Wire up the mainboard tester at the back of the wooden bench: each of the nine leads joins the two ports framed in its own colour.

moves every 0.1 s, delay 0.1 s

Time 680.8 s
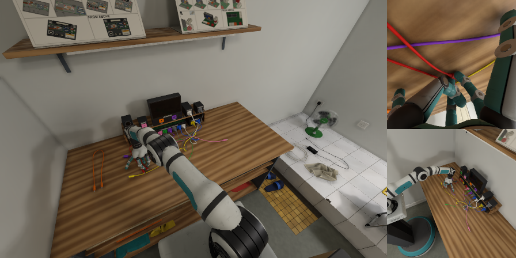C543 R421713397517595472549467419025t500528600i611464630m509510647r488516650l389464629e473610346

Rm495506499r503497499
hold
Rm494501498
Rm493497497r503497498
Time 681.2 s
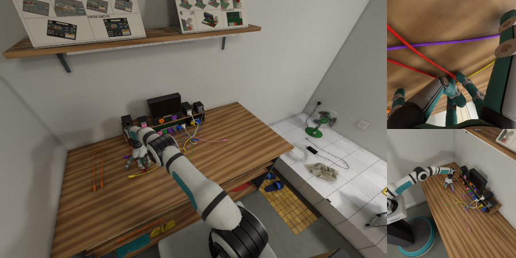C543 R421713397516595472549468419028t500528600i611464630m509515647r487517650l389464629e473610346

Rm493495498
Rm495496499r502498499
Rm496496499
Rm495494497
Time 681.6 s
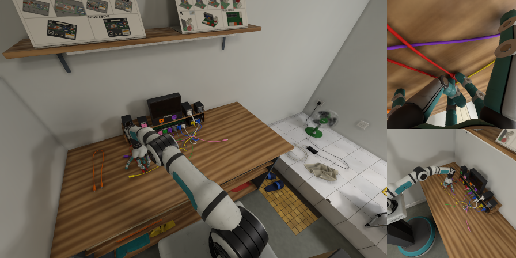C543 R421713397517595472549467419027t500528600i611464630m509514647r487517650l389464629e473610346

Rm495493496
R501501498m494492495
hold
R501500499m494497496
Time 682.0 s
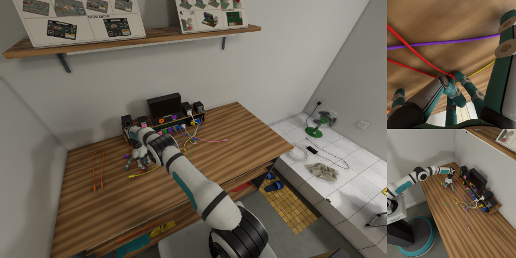C543 R421713397517595472549468419025t500528600i611464630m509509646r487516650l389464629e473610346

Rm494501498
R501499499m495506500r502498499
Rm498510503
R501499499m499512504
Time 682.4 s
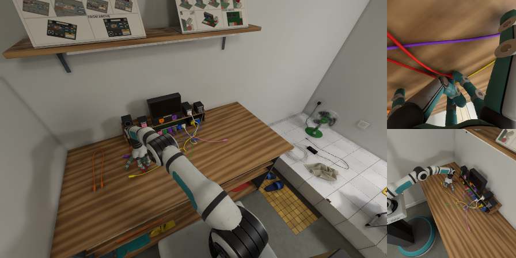C543 R421713396517595472549468419023t500528600i611464630m507507645r487516650l389464629e473609346

Rm499512504
Rm499509503
Rm499504501
hold
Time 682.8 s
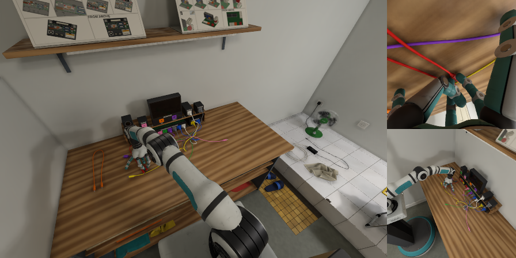C543 R421712396517595472549468419030t500528600i611464630m509519649r486516650l389464629e473609345

hold
hold
Ri499500501l501500501
hold
hold
hold
Ri500500499
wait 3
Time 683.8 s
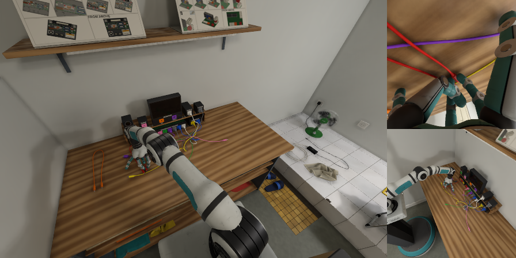C543 R421712396517595472549468419030t500528600i610464630m509519649r486516650l390464630e473609346

Ri502500499m500499500r500506500l499500499
Rm500499500r501507500
Rm499500500r502508500
Rr502507500
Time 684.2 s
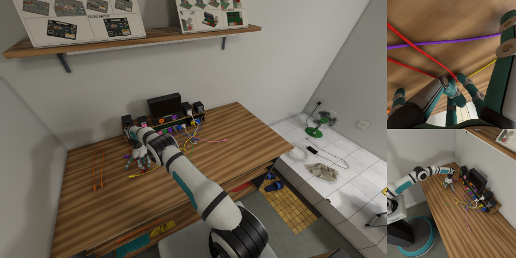C543 R421713396517595472549468419033t500528600i612464629m510519650r487520650l389464630e473609345

Rm497500499r500506500
Rr497504500
hold
hold
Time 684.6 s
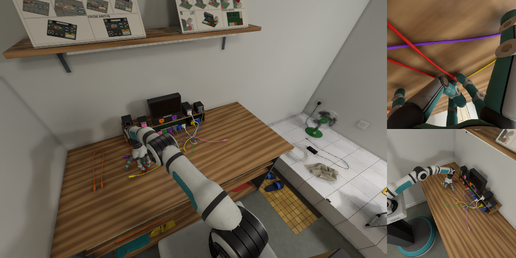C543 R421713396517595472549468419036t500528600i612464629m509520649r485526650l389464629e473609345

Rm501499500r497494498
Rm502499501r499494498
Rr501495498
Rm501500500r503498498
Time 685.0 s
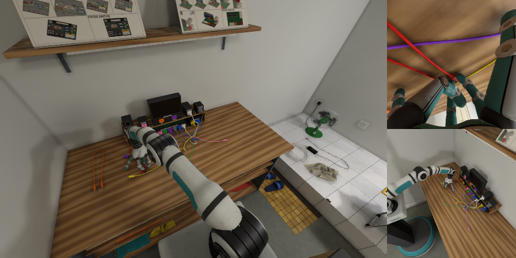C543 R421713396517595472549468419035t500528600i612464629m509519649r483522649l389464629e473609345

Rm501500499
Rm504503500
Rm505503500
hold
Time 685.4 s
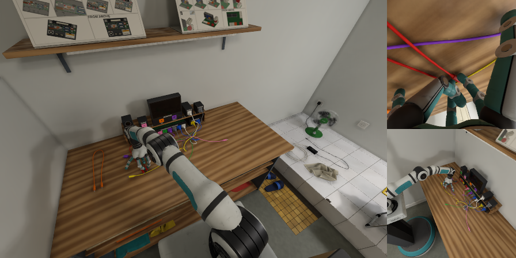C543 R421713396517595472549468419034t500528600i612464629m512520649r486520647l389464629e473609345

Rm503501499
hold
Rm501500499
Rm499499498
hold
Rm499499499
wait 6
R501499498
R501500497
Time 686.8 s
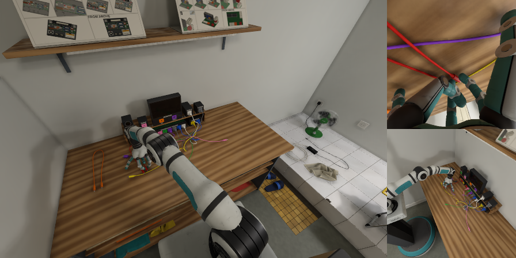C543 R421713396517595472549468419035t500528600i612464629m514520647r486520647l389464629e473609345

R501499497
R501499498
hold
R501499499
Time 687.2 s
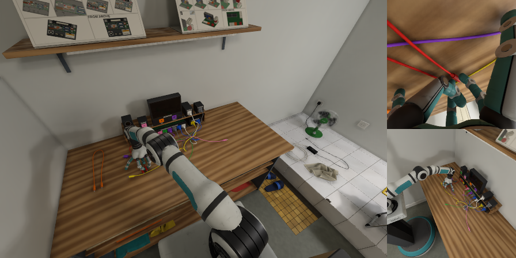C543 R421713396517595472549468419035t500528600i612464629m514520647r486520647l389464629e473608345

hold
hold
hold
Rm497496500r503496500
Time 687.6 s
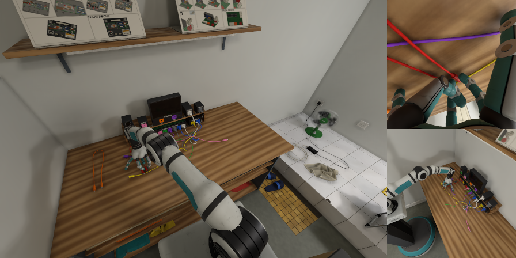C543 R421713396517595472549468419035t500528600i612464629m514520647r486520647l389464629e473609345

hold
Rm497496500r503496500
Rm497496500r503496500
Rm498496500r502496500
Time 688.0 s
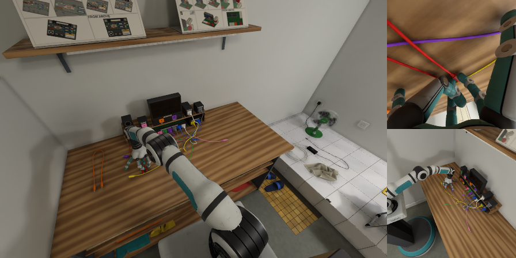C543 R421713395517595472549468419030t500528600i612464629m512517647r488517647l389464629e473608345

Rm498496500r502496500
Rm497496500r503496500
Rm496496500
Rm495496499r505496499
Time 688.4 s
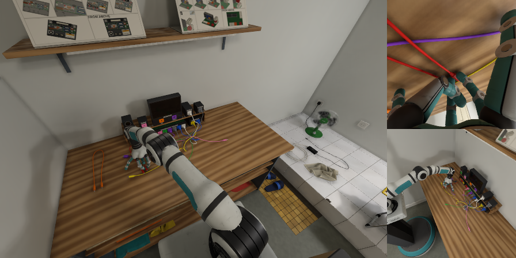C543 R421713396517595472549468419026t500528600i612464629m511514648r489514648l389464629e473608345

Rm492494496r507495497
hold
hold
Rm498501499r503501499
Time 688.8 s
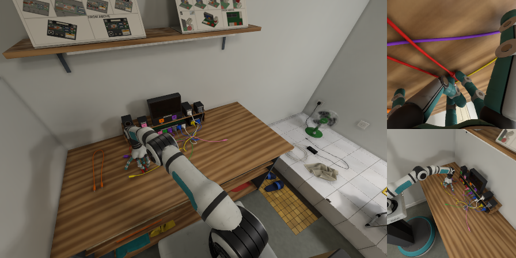C543 R421712396517595472549468419023t500528600i612464629m511511648r489511648l389464629e473609345

Rm497503499r504503499
Rm496505499r506505499
Rm494504499
Rm492502497r508502497
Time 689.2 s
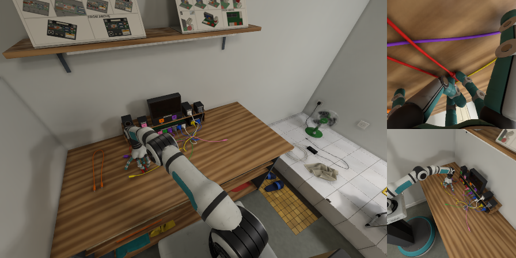C543 R421713396516595472549468419025t500528600i612464629m511513648r489512648l389464629e473609345

Rm490498496r509499496
R502499499
R501498499
R501497499
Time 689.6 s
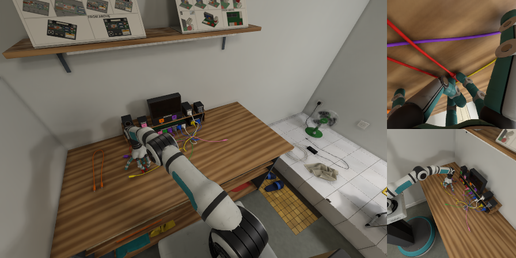C543 R421713396517595472549468419026t500528600i612464629m510515647r490514647l389464629e473608345

R501496499
hold
R501497500
hold
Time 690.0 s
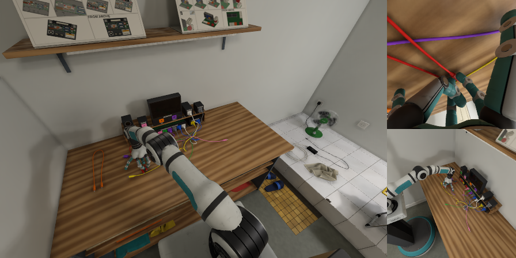C543 R421712395517595472549468419026t500528600i612464629m510515647r490514647l389464629e473608345

hold
hold
Ri496501503m498497499r500501500l505502504
Ri495501504m497495499r503496499
Rm498496500r503496500
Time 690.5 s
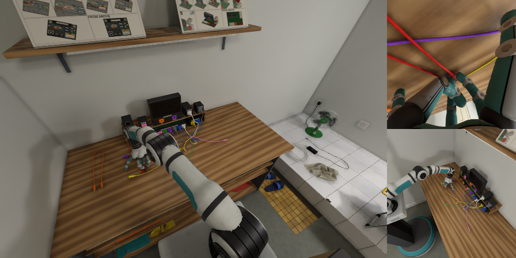C543 R421712396517595472549468419026t500528600i611464630m510514647r489514647l389464630e473608345

Rm497496500
Rm495496499r505497499
Rm493497497r507496497
Rm493500497r508496496
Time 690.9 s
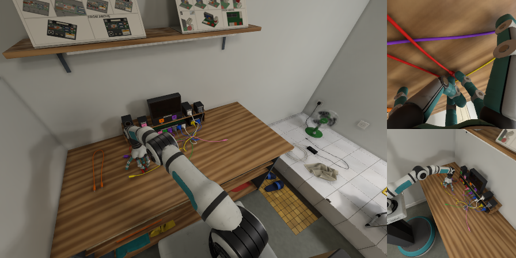C543 R421712396517595472549468419023t500528600i607465633m510511648r490512648l393465633e473608345

hold
hold
R502500499m497502499r502501499
R502501499m496504499r503503499
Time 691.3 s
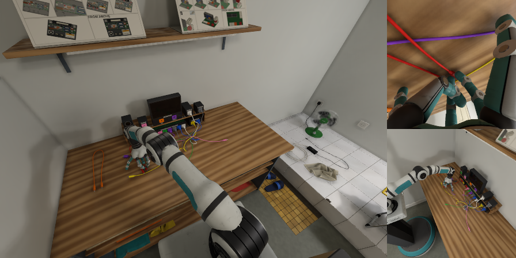C543 R421712396517595472549468419022t500528600i607465633m510511648r490511648l393465633e473608345

R501502499m495505499r504504499
R501502499m494504498r505503498
R502502499m492502498r508501497
R502503499m491498497r510498496
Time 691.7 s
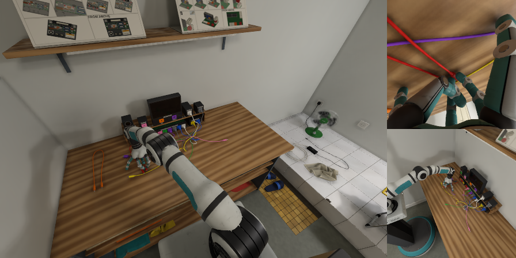C543 R421712396516595472549468419026t500528600i607465633m510514647r489514648l393465633e473608345

hold
R502503499m498496499r503497499
Rm498496499
Rr502497500
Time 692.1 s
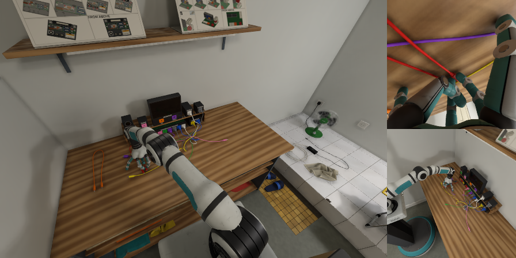C543 R421713396516595472549468419026t500528600i607465633m510514647r489514647l393465633e473609345

Rr502498500
Rm497498500
Rr504499499
hold
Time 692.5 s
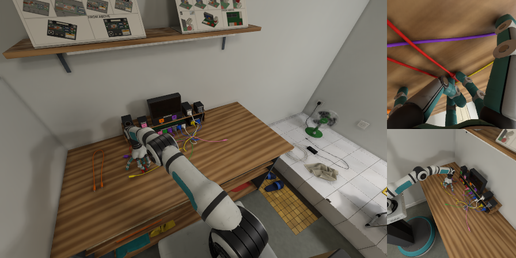C543 R421713396517595472549468419025t500528600i607465633m511513648r488513648l393465633e473609346

R501501499
Rr504498499
Rm497498499r503498499
R501500499m497497499
hold
R501499499m497496499
hold
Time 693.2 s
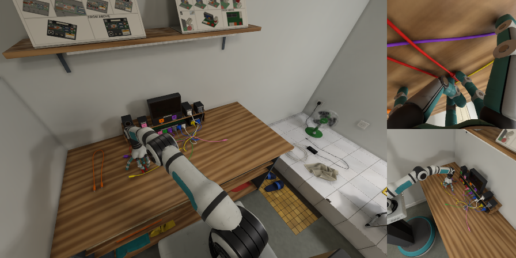C543 R421713396517595472549468419025t500528600i607465633m511512649r488513648l393465633e473609345

R501499499
hold
R501499499m497497499
Rr502498499
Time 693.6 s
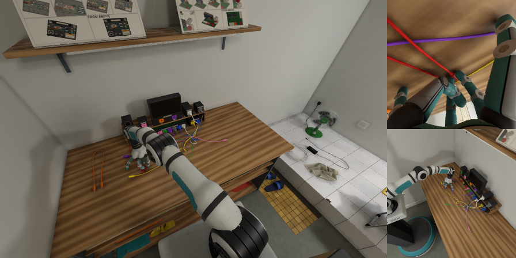C543 R421712396517595472549468419024t500528600i607465633m511511649r488512648l393465633e473608345

Rm497497499
Rr502498500
Rm497497499
hold
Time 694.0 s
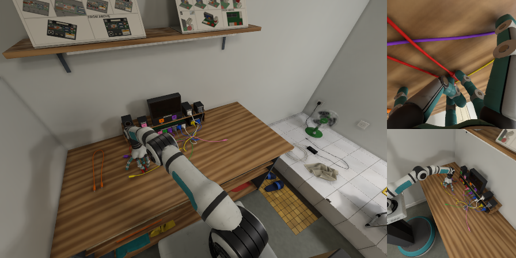C543 R421712396517595472549468419024t500528600i607465633m511510649r488512648l393465633e473608345

R502498500
hold
R501498499
R501498499m498498499
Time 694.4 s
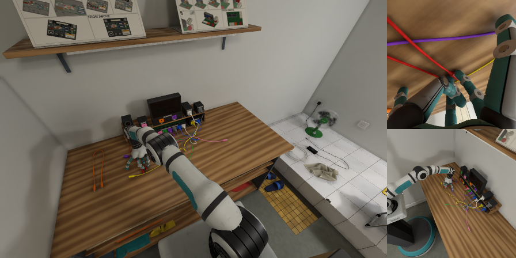C543 R421712396517595472549468419023t500528600i607465633m511509649r488511649l393465633e473608345

Rr502498499
hold
hold
Rr502499500
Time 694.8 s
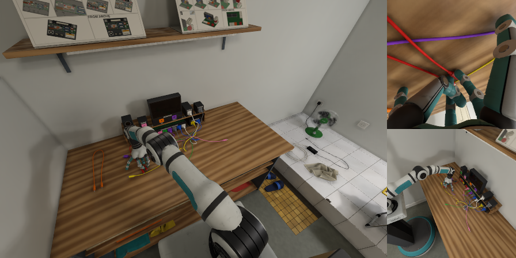C543 R421712395517595472549468419022t500528600i607465633m511508649r488510648l393465633e473608345

hold
hold
hold
hold
hold
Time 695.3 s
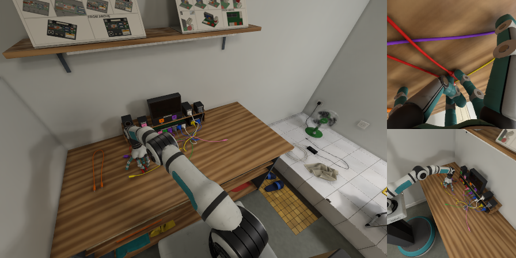C543 R421712396517595472549468419022t500528600i607465633m511507649r488510649l393465633e473608345

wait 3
Rm498498499
R501498499r502498499
R501497499m498497499
R501495499
R502493500
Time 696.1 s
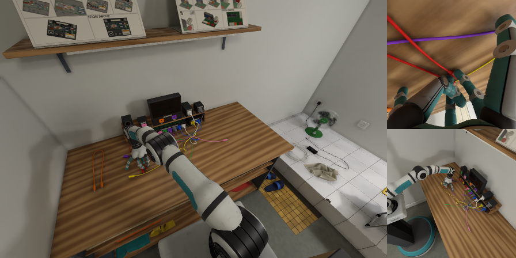C543 R421711395517595472549468419020t500528600i607465633m511506649r489509649l393465633e473607345

R502491500m499498499
R502490499r501499500
R501491499
hold
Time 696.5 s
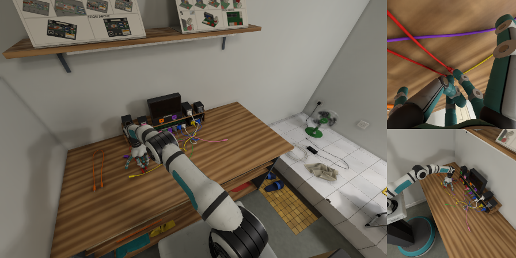C543 R421708395516595472549468419018t500528600i607465633m509504648r490508648l393465633e474605345

hold
Ri504499496m500505500r499504500l497499497
Ri505499496m503513501r496512501l495498496
hold
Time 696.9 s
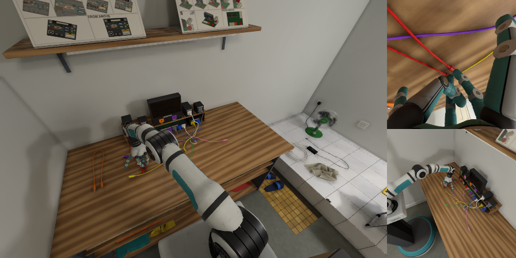C543 R421707396517595472549468419017t500528600i607465633m509504648r490508648l393465633e474604345

Rm505511500r495511500
Rm504508499r497505498
Rm503505499
hold
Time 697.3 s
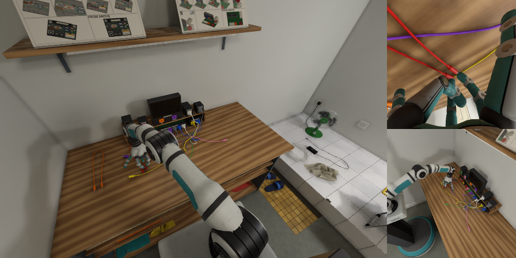C543 R421707396517595472549468419031t500528600i612464629m512516648r486519648l389464629e474604345

hold
hold
R499503502
R497508504
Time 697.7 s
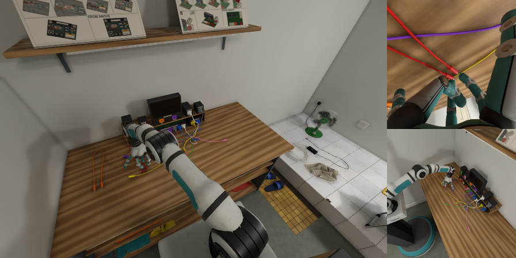C543 R421708396516595472549468419036t500528600i612464629m515520647r485520647l389464629e474604345

R498510503
R500508501
R501505499
R502503499
